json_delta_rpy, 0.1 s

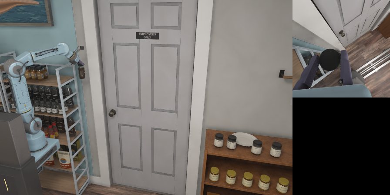R 431 -228 545, 66 -31 -69, -43 -90 0, 46. Base. Camera -1079 -1144 968, 89 25 -38, 27 -96 -1

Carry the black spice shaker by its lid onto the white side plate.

{"arm": {"grip": 0.51}, "base": {"forward": 0.0, "left": -10.8, "turn_left": 0.0}}
